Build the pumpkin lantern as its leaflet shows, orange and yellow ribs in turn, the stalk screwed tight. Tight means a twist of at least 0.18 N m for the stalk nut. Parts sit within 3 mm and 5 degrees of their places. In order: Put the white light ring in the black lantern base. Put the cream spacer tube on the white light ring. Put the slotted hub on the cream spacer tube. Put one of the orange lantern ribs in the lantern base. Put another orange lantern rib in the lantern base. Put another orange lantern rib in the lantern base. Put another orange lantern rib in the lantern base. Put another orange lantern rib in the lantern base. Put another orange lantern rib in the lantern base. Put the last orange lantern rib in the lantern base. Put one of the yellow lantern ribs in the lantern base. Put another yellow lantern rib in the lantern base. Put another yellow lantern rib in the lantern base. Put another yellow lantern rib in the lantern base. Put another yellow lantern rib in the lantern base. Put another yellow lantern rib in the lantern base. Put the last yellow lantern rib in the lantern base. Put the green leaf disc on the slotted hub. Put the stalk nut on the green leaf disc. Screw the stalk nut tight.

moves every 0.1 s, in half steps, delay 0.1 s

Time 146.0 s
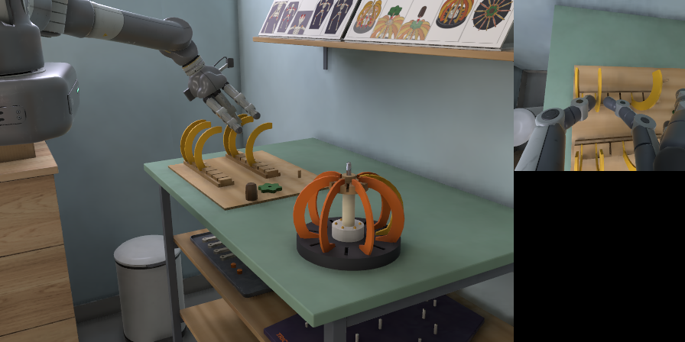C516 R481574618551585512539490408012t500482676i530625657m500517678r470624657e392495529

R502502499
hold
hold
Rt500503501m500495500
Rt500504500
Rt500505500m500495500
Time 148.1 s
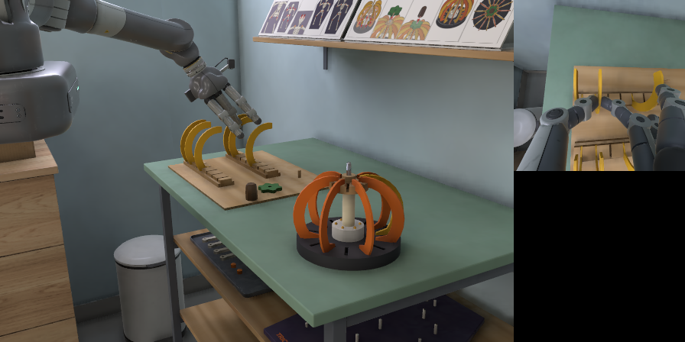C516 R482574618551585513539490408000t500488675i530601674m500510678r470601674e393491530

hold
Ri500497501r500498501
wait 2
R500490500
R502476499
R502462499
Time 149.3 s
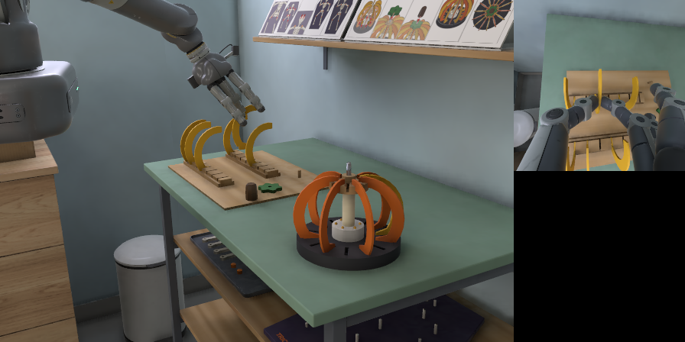C516 R486564612551586508535488407000t500488675i530595676m500510678r470597676e398475529

R485320454508474497500e541276408
R495334423506476498500
R510364393502478499500
R522396377500482500500
R525424375500486500500
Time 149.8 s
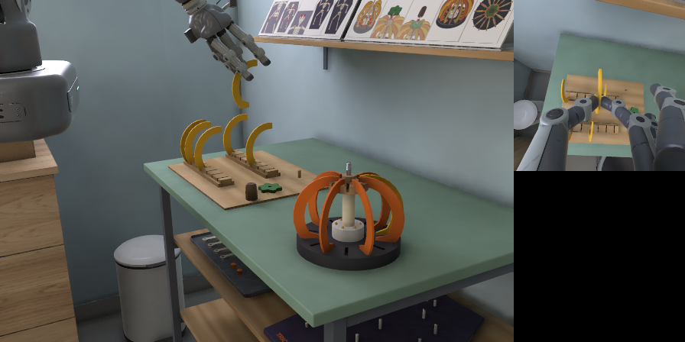C516 R488528592550584521552491415000t500488675i530595676m500510678r470597676e406423504

R527446381499488498500
R527460386497488500500
R529464382497486500500
R532468378500486500500
R530474376500486500500
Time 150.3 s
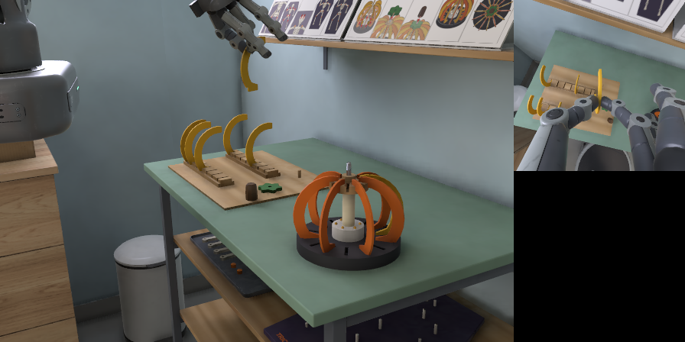C516 R494517563548583528562491422000t500488675i530595676m500510678r470597676e409406482

R529480377500486500500
R527484378500486500500
R525490390500486500500
R522494406498488501500
R521498415498490501500
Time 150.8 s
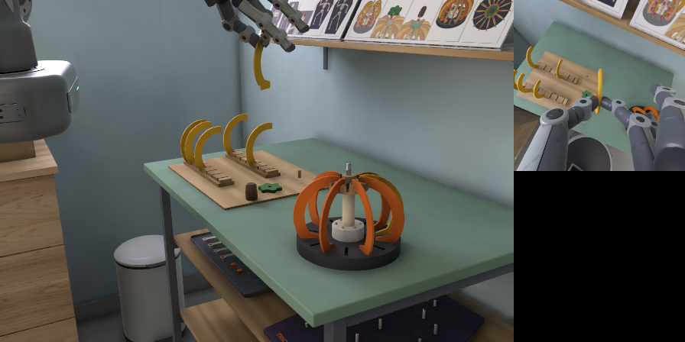C516 R501512531544583535572491432000t500488675i530595676m500510678r470597676e416395453

R518500424500490500500
R515500434500490500500
R514502439500492500500
R515504441500492500500
R517504437499490498500
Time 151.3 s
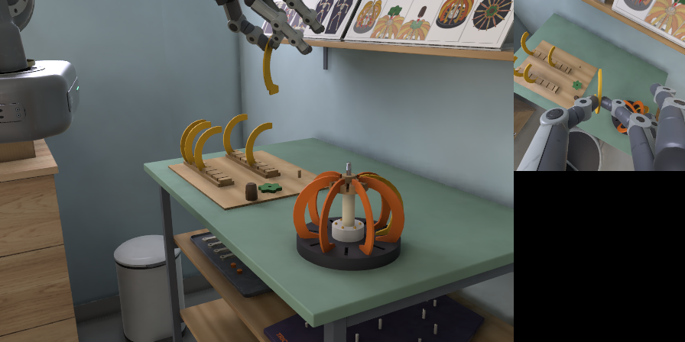C516 R505512512541582539578491438000t500488675i530595676m500510678r470597676e415393440

R516506432500490500500
R516508435500492500500
R516508432500492500500
R519512423500490500500
R522516413500488500500
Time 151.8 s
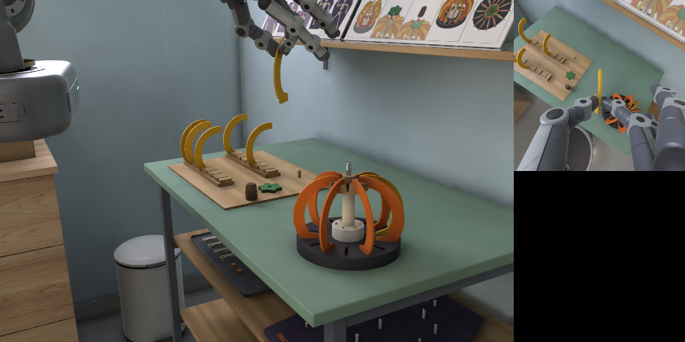C516 R510515491537582544584491446000t500488675i530595676m500510678r470597676e415393434

R522520406500486500500
R525526397500486500500
R528534390500486500500
R531542388500484500500
R532548389500486500500
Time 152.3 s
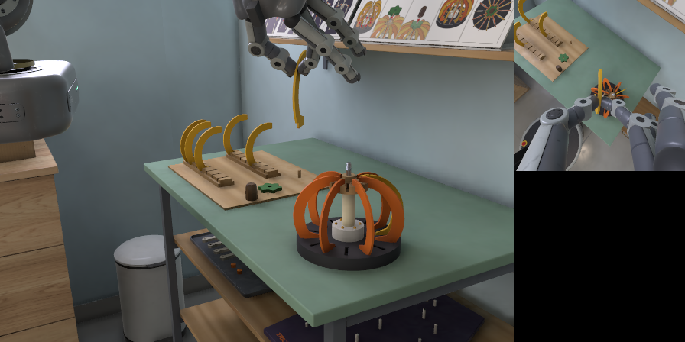C516 R516521466532581549589492456000t500488675i530595676m500510678r470597676e423394439

R531554395500486500500
R530562403502488499500
R532576417502490499500
R533586433499490498500e623574494
R531592461499490498500e610576496
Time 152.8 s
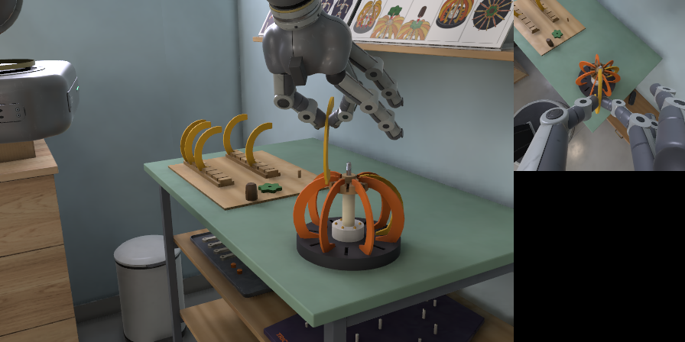C516 R524539439526581553594492467000t500488675i530595676m500510678r470597676e456406447

R529594492500492500500e592574499
R523590523500494500500e569566508
R519580545499496498500e548556520
R515560553e530540528
R510542552499498498500e516526530
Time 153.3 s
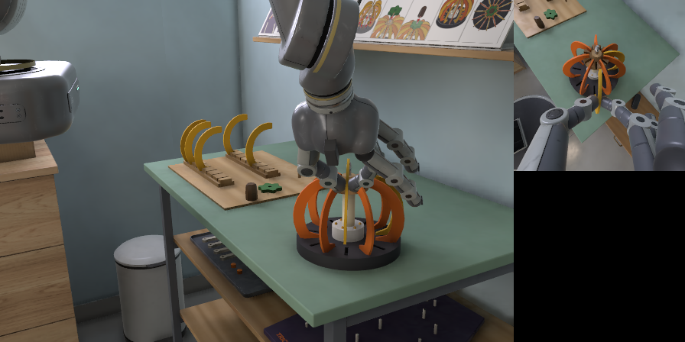C516 R531563442521580556596492474000t500488675i530595676m500510678r470597676e479426448

R506526540
R503516525
R502508513
R501504509
hold
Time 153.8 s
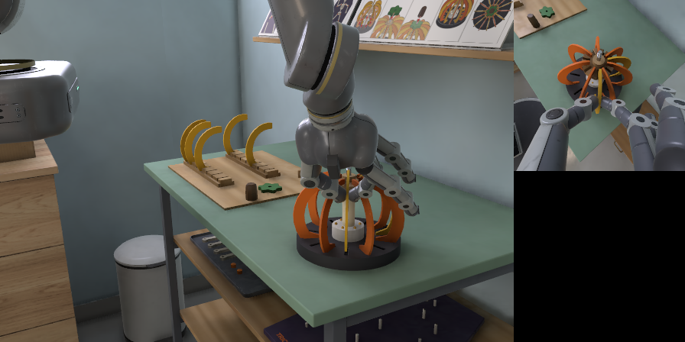C516 R533569450522580555596492475000t500488675i530595676m500510678r470597676e482431453

R500500500
hold
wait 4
R498504501500502497500
R497506502499502496500
R498506501
